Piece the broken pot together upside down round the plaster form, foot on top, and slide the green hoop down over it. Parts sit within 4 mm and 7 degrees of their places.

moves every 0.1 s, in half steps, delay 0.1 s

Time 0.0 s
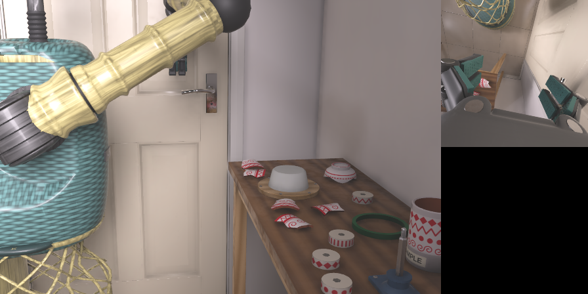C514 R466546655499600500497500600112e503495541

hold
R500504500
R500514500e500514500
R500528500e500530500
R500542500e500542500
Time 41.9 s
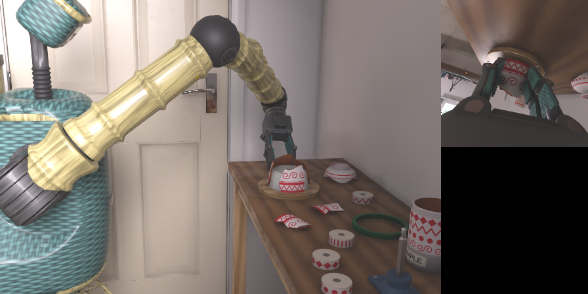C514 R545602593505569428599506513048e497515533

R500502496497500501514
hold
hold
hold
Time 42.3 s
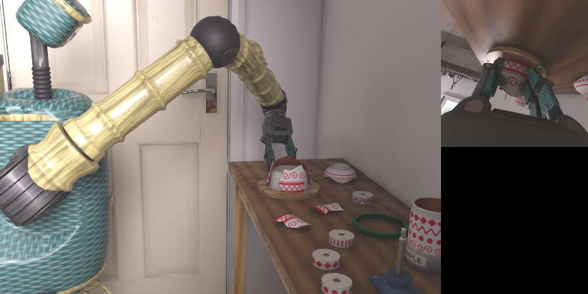C514 R545603592505568427599507513048e497515534

hold
hold
hold
hold
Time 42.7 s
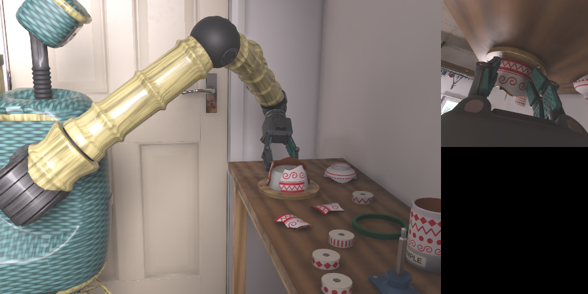C514 R545603592505568427599507513062e497515534

hold
hold
R500496504
R500490504501498503500
R503474499505494510500
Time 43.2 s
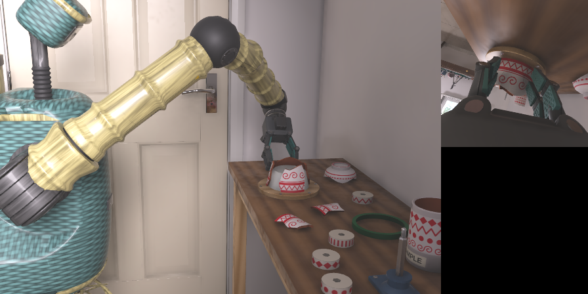C514 R545602593505568427599508514062e497515534

R507456488508490518500e487474478
R516438470513484533500e474454467
R520426454520476544504e481454443
R526424437525468552500e487460422
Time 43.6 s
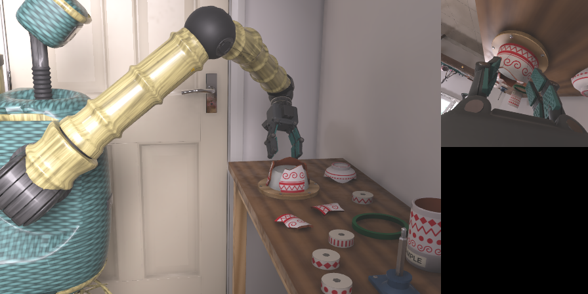C514 R548590587497575434592527527064e494507525

R531432424529464558505e504480405
R532448422533460560500e525508390
R534466423536458557500e524514400
R535488421539458556500e527526403
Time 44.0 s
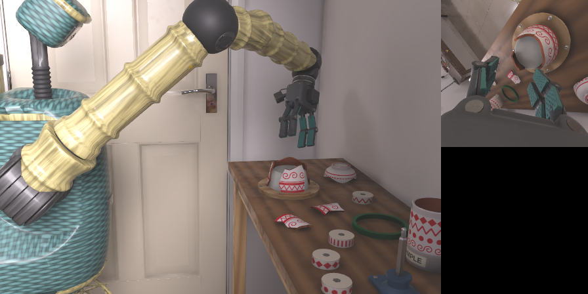C514 R555578571480585451561550561069e497506504

R531502424540456552504e537548399
R534526423543456549500e545570393
R535544421547456546500e547582396
R531560424550456543500
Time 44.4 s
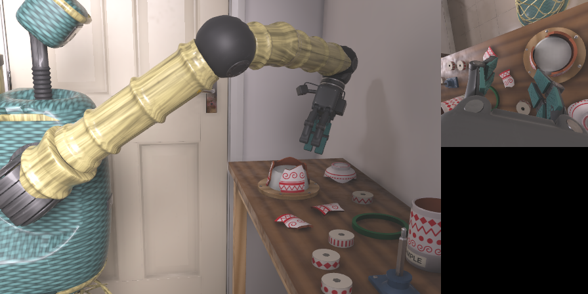C514 R562581556464587467524543587073e503515487

R530572428550458538500
R528576438543464532500
R521570450536472524500
R512550468524482516500
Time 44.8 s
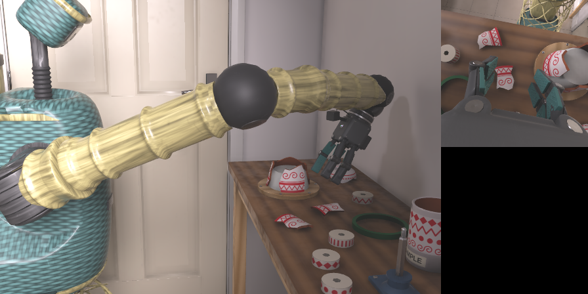C514 R569598540447583486486508599073e513540465

R507530481514490508500
R503516493507494503500
R501508496
hold
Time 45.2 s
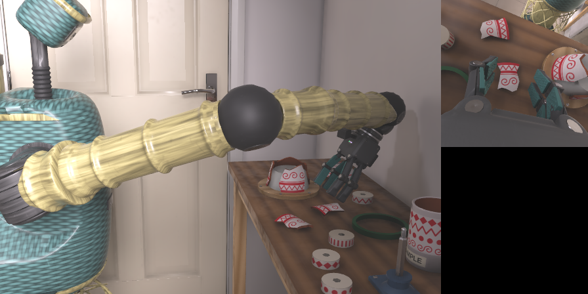C514 R570603537444582489480500598073e514545461

R500500500500500500500
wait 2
R502508501500500500494
R506518500500500500489
R509526499
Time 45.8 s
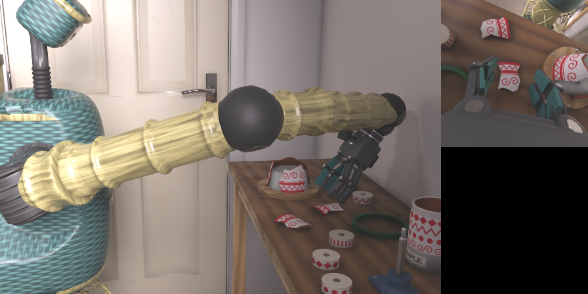C514 R570604537444582489480500598067e514546462

R506526500
R502520501
R500514500498500499474
hold
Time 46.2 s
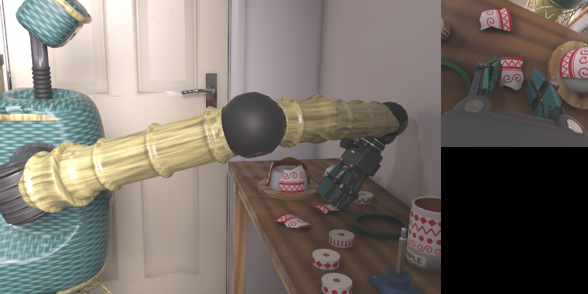C514 R571609537444582489480500598058e515548462

hold
hold
hold
R499496502
R497488503
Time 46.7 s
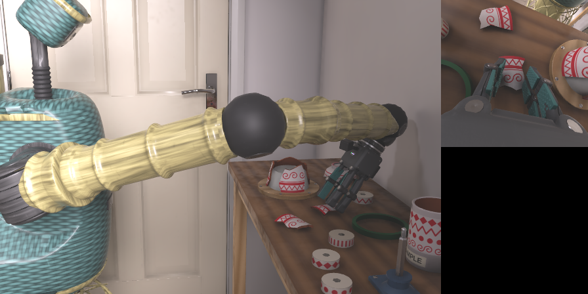C514 R571609537444582488480500598044e515548462

R489474506505500493500
R479462511512498485500e476466467
R462450520522498472500
R448448529528496461500
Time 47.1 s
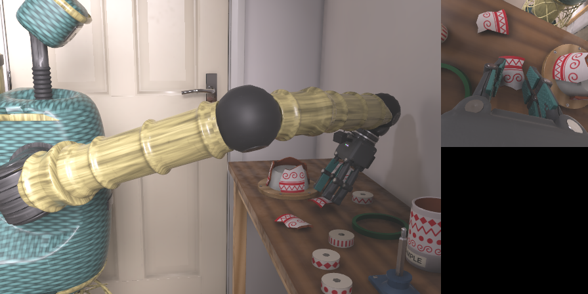C514 R568603539451587493479496598044e513544459

R434450537535494449500
R427456545539494442500
R423462545541494439500
R420470546540492436500
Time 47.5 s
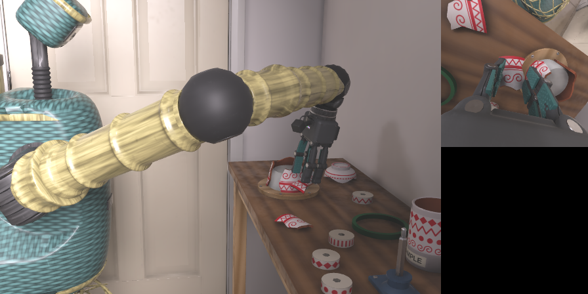C514 R552593548493598518469481593044e495534433

R420478546539492438500
R423486545536492439500
R431496540532494444500
R440504535527494452500
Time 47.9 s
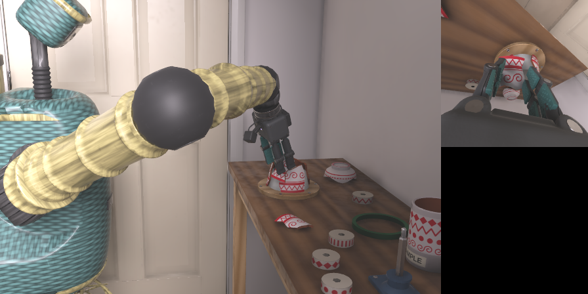C514 R536590557534584542454476586044e482532418

R458508525517496468500
R478508513509498482500
R489506506505498491500
R494504504
